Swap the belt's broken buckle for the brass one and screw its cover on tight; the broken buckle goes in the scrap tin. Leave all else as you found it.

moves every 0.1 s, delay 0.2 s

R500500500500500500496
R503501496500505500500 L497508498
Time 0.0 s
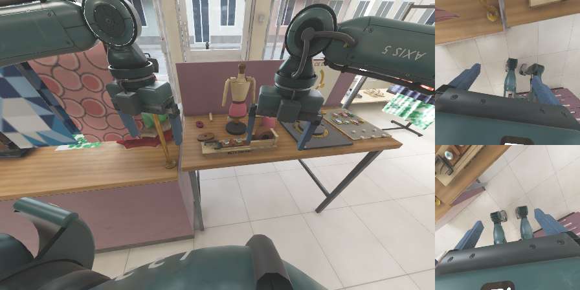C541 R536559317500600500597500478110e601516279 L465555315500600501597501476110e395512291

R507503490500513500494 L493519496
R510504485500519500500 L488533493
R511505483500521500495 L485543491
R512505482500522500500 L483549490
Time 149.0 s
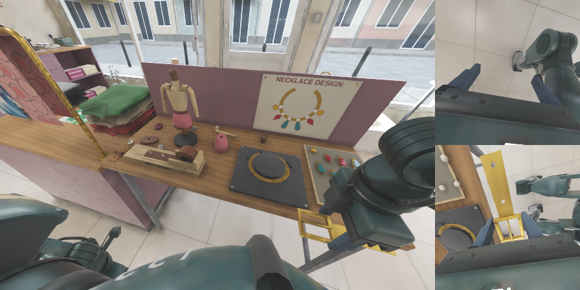C541 R560582277500600500477500403057e629517248 L426656265500600500597500476110e375546265

B502540499
B503539499
B503538500
B503538500
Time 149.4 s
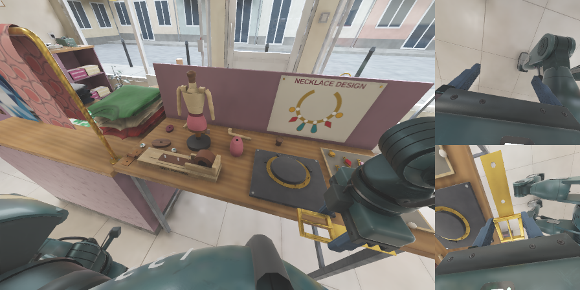C541 R560582277500600500477500403057e629517247 L427656265500600500597500476110e375546265

B502537500
B502536499
B502535499
B502534500
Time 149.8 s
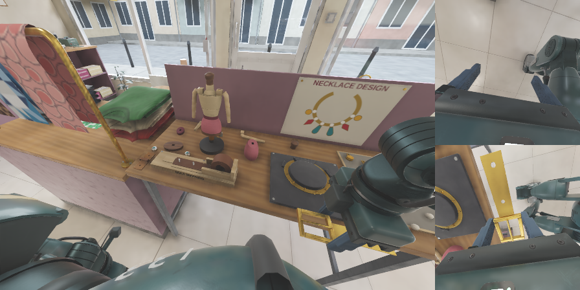C541 R560582277500600500477500403057e629517247 L427656265500600500597500476110e376546265

B502533500
B502532500
B502531499
B502529500
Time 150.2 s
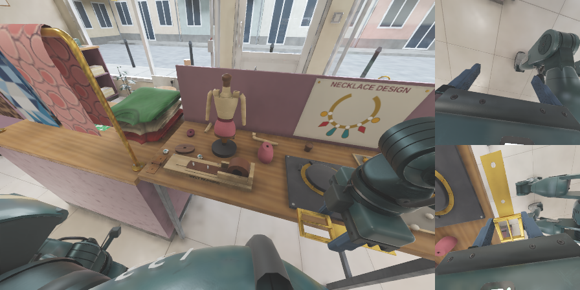C541 R560582277500600500477500403057e629517247 L427656265500600500597500476110e376546265

B502527500
B502526500
B502525499
B502524499
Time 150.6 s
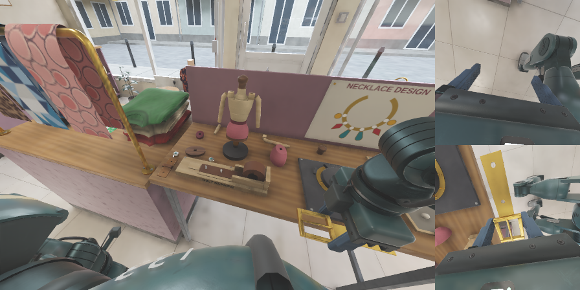C541 R560582277500600500477500403057e629517247 L427656265500600500597500476110e375546265

B502522500
B501521500
B501519500
B501517500
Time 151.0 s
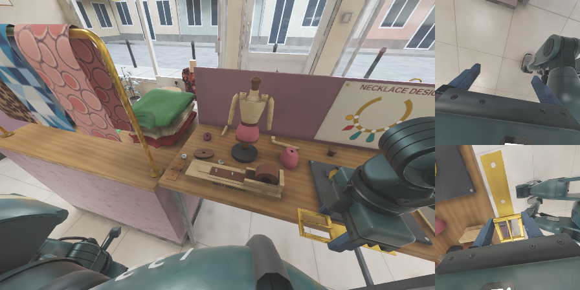C541 R560582277500600500477500403057e629517247 L427656265500600500597500476110e375546265

B501515500
B501514500
B501512500
B501511500
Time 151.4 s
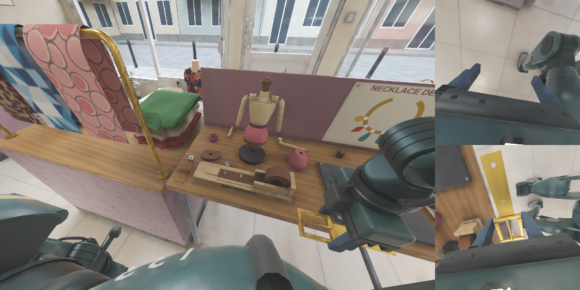C541 R560582277500600500477500403057e629517247 L427656265500600500597500476110e375546265

B501509500
B500507500
B500505500
hold
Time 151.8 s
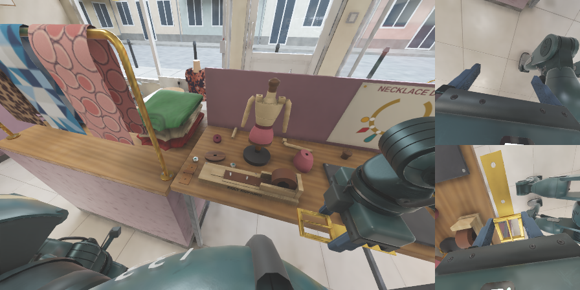C541 R560582277500600500477500403057e629517247 L427656265500600500597500476110e375546265

B500501499
hold
hold
hold
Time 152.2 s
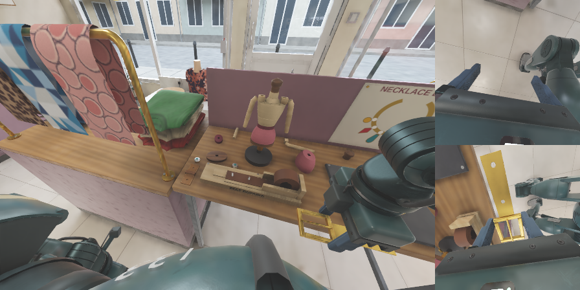C541 R560582277500600500477500403057e629517247 L427656265500600500597500476110e375546265

hold
B502504500
B508511499
B514519498
B518526497
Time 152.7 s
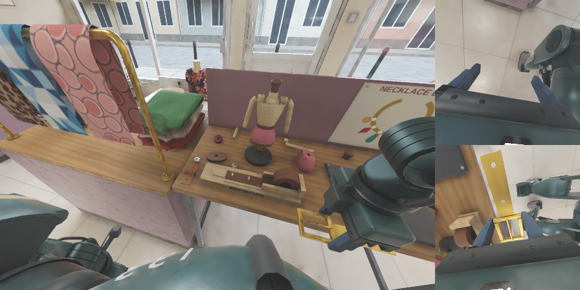C541 R560582277500600500477500403057e629517248 L426656265500600500597500476110e375546265

B520530497
B520529497
B518526497
B513519498
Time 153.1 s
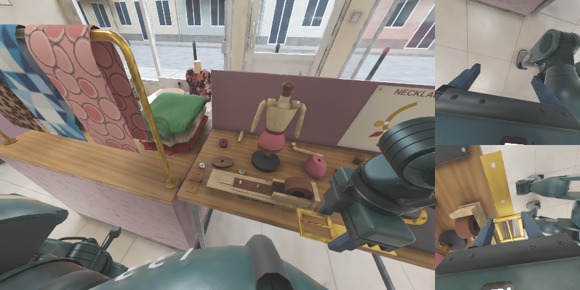C541 R560582277500600500477500403057e629517247 L427656265500600500597500476110e375546265

B507510499
hold
hold
hold
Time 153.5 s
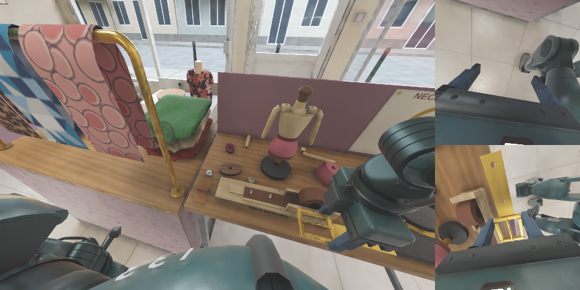C541 R561582277500600500477500403057e629517247 L427656265500600500597500476110e376546264

hold
hold
R492502505
R484505510
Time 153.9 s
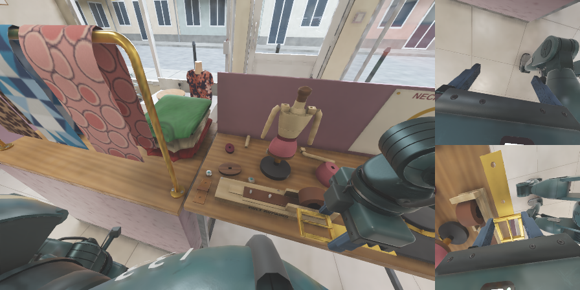C541 R560582277500600500477500403057e629517247 L427656265500600500597500476110e375546265

R475509516
R470511519
R466512521
R465512522e468498538
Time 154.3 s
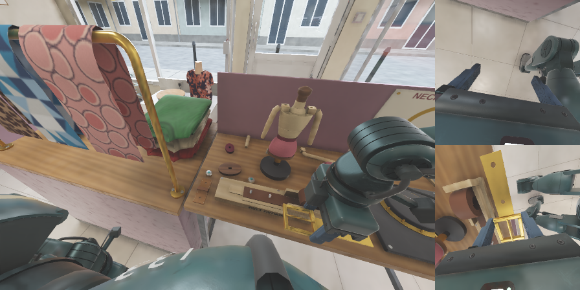C541 R554584280500600500477500403057e624516256 L427656265500600500597500476110e375546265

R467512521e469499533
R472510517
R480507512
R486504509
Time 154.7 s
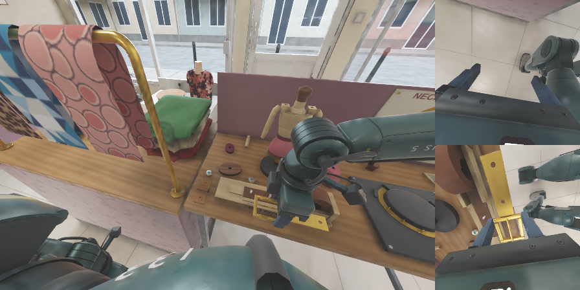C541 R538590290500600500477500403057e610515272 L427656265500600500597500476110e375546264

R493502505
hold
hold
hold
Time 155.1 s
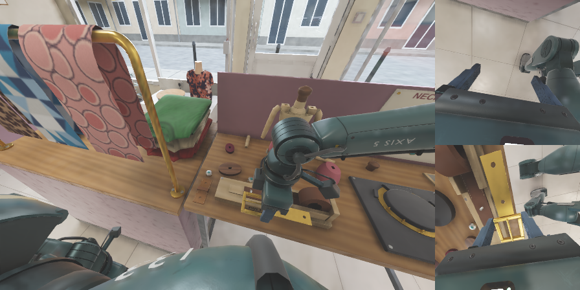C541 R533592293500600500477500403057e604516278 L427656265500600500597500476110e375546264

hold
R495501508
R488504518
R481507527
R477508532
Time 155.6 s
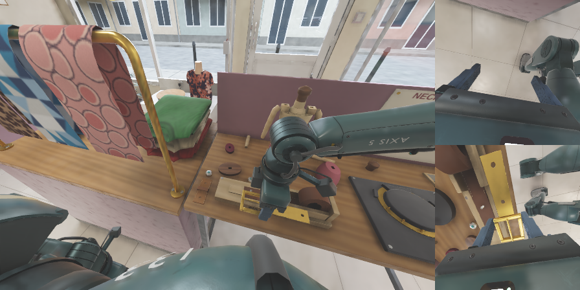C541 R532593295500600500477500403057e603517278 L426656265500600500597500476110e375546265

R477507533
R479507530
R485508521
R492508512
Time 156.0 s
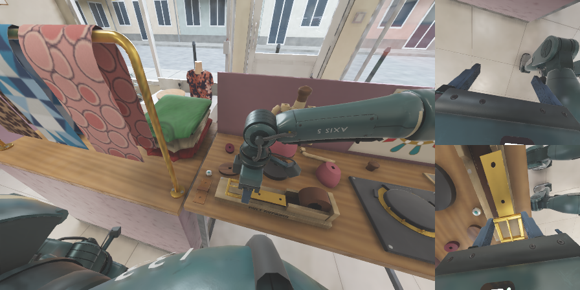C541 R522596307500600499477499403057e593520285 L427656265500600500597500476110e375546264

R497505505
hold
hold
hold
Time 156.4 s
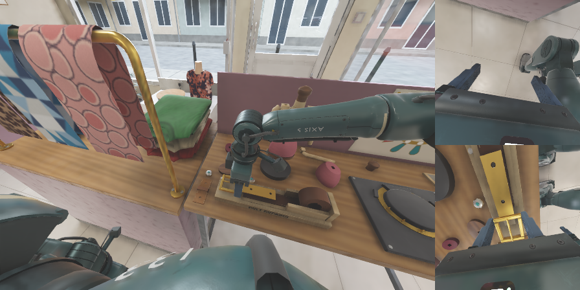C541 R519599312500600500477500403057e587523288 L426656265500600500597500476110e375546264

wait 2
R501501499
R501503499
R501505500
R500504500
R499504500
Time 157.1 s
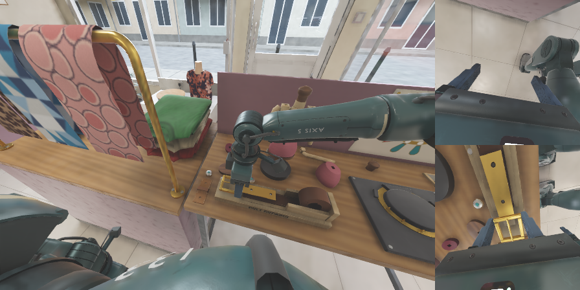C541 R519599312500600500477500403057e588524288 L427656265500600500597500476110e375546264

R499504500
R500504500
R500504500
R500504500
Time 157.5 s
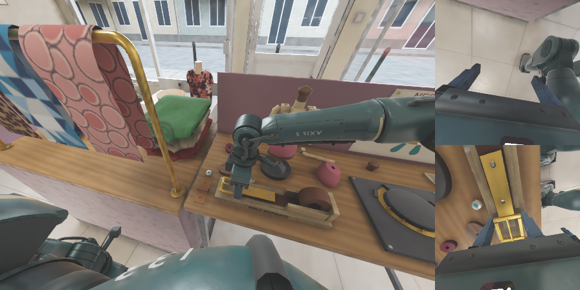C541 R519601312500600500477500403057e587525289 L427656265500600500597500476110e375546264

R500504500
R500504500
R500504500
R500505500
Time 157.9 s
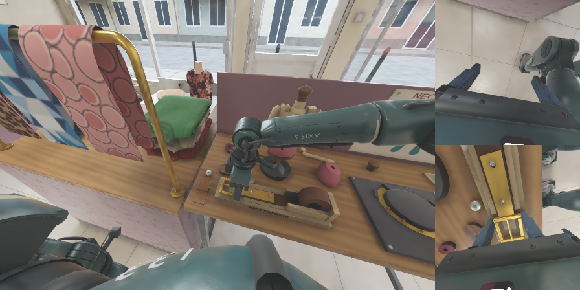C541 R519603312500600500477500403057e587526289 L427656265500600500597500476110e375546264

R500500500
hold
hold
hold
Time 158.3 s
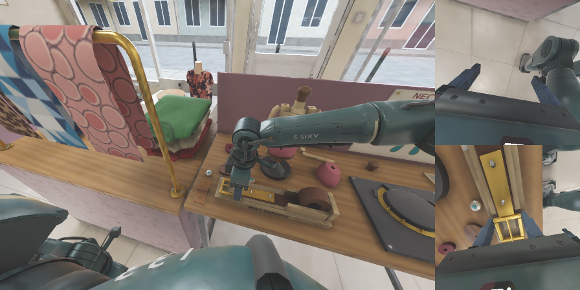C541 R519603312500600500477500403057e587526289 L427656265500600500597500476110e375546265

hold
hold
R501500499500500500510
hold
R500500500
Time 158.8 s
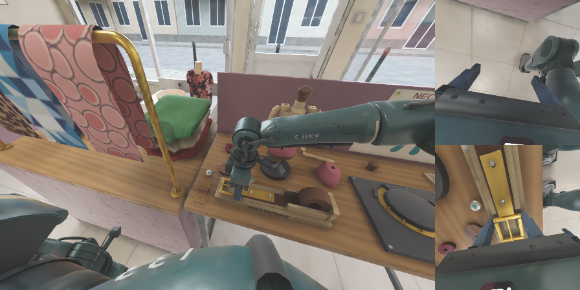C541 R519603312500600500477500403059e587526289 L427656265500600500597500476110e375546264

hold
hold
hold
hold
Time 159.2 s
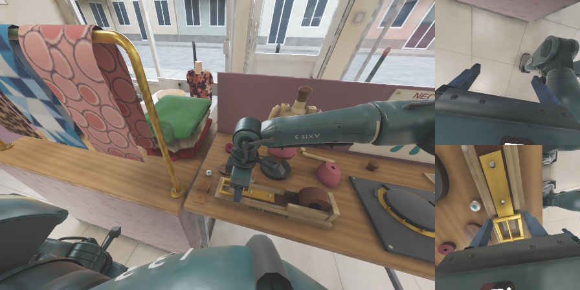C541 R519603312500600500477500403067e587526289 L427656265500600500597500476110e375546264

R500488500
R498477500500497500497
R487476502500480500500
R475485503500462500495
R467493504500450500500
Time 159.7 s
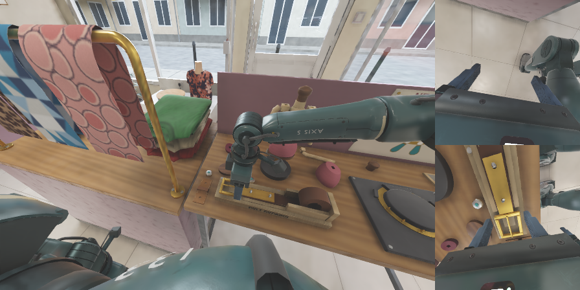C541 R519598312500600500478500402065e588524288 L426656265500600500597500476110e375546264

R464498504500445500496
R463500504500443500500
R464500504500444500496
R467500504500448500500
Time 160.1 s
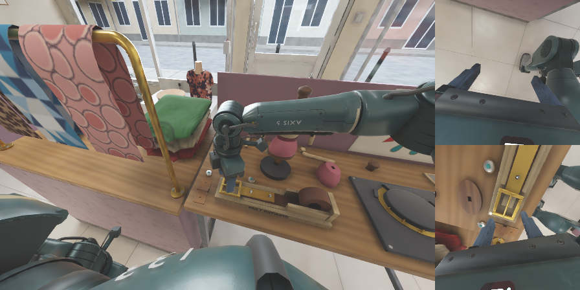C541 R506594313500600500542500409056e577525292 L426656265500600500597500476110e375546264

R471501503500454500500
R480506502500469500500
R490511501500484500500
R497509501500494500500
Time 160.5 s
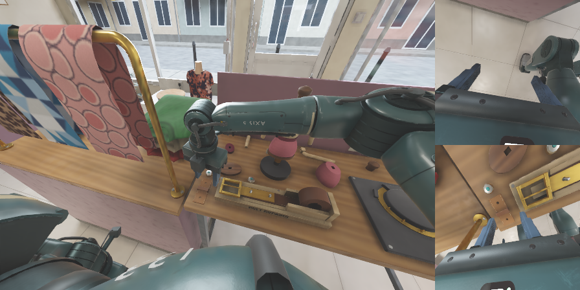C541 R494594314500600500590500456052e564530294 L427656265500600500597500476110e375546264

R499504500
hold
R500500500
R500501500
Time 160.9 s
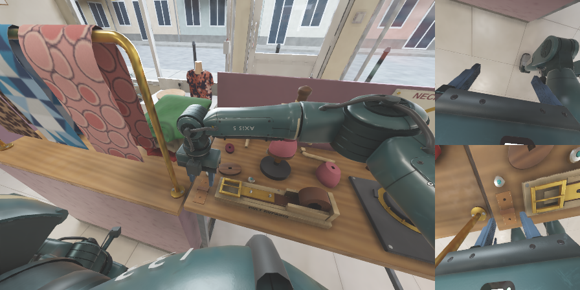C541 R489597314500600500597500477052e561532295 L427656265500600500597500476110e375546264

R500508500
R500516500
R500521501e500507500
R501522500
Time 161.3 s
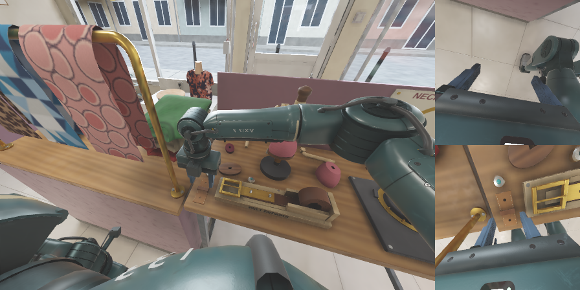C541 R489600314500600500597500477052e561533295 L427656265500600500597500476110e375546264

R500520500
R500515500
R500508500501499500500
hold
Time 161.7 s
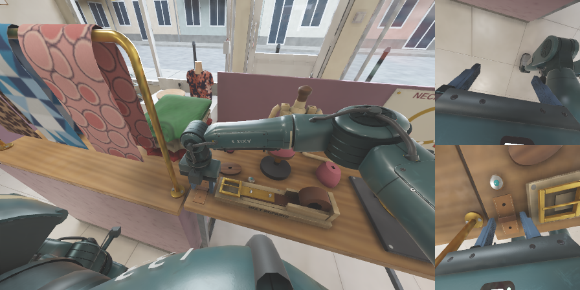C541 R489608314500600500597500477052e560536295 L427656265500600500597500476110e375546264

hold
R500500500
R500500500500500500468
hold
hold
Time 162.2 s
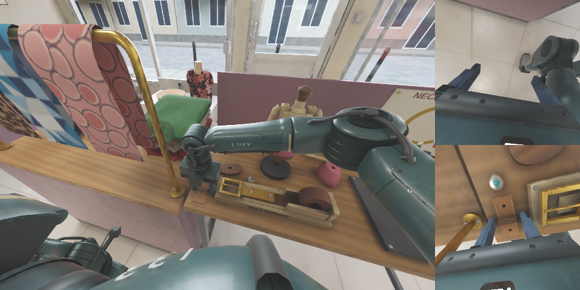C541 R489609314500600500597500477052e560537295 L427656265500600500597500476110e375546264

hold
hold
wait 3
R500489500
R501478500500501500500
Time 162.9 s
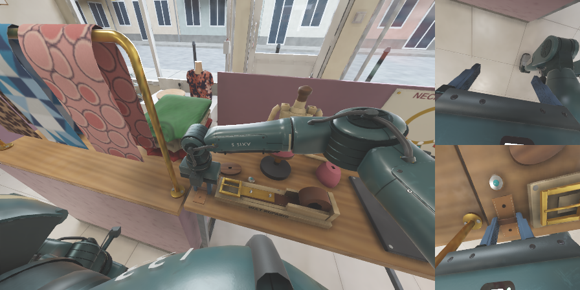C541 R489609314500600500597500477037e560537295 L427656265500600500597500476110e375546264

R505468500500505500500
R511465498500512500500
R526474496499526500500
R541488493499540501500
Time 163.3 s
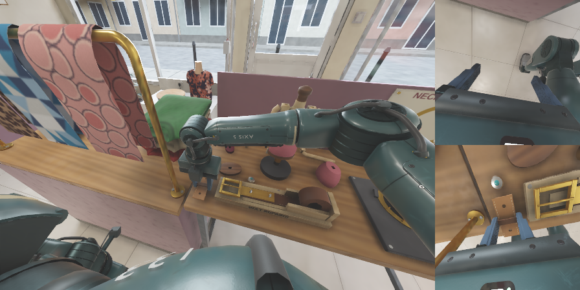C541 R490602314500600501597500475037e562533295 L427656265500600500597500476110e375546264

R549498492500548500500
R550502491500550500500
R549503491500550500500e544490484
R550503492500550500500e543490481
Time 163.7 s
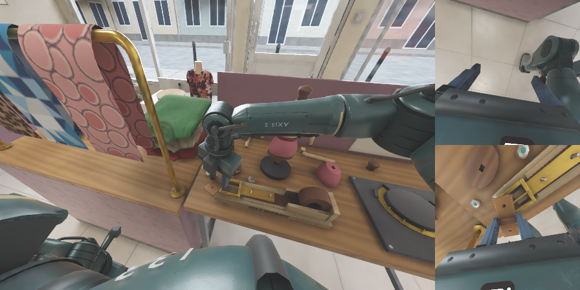C541 R505595312500600500571501430037e577527292 L426656265500600500597500476110e375546264

R545502493499545500500e537492481
R539502493499540500500e532496482
R530501495500530499500
R520501496500520499500
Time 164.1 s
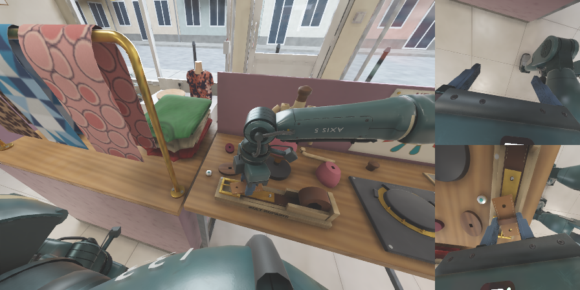C541 R526596309499600500509500400037e595523285 L426656265500600500597500476110e375546264

R510501498500510500500
R503500500500503500500
hold
hold
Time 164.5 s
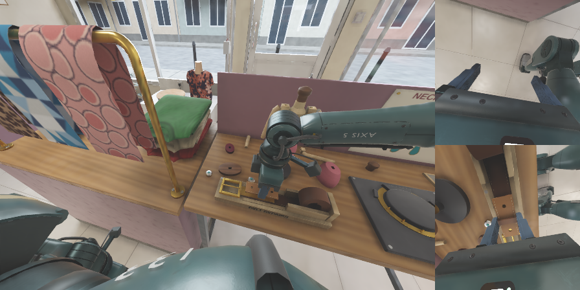C541 R535596308500600500477500403037e603523280 L426656265500600500597500476110e375546265

R500505500
R500509500
R499508500
hold
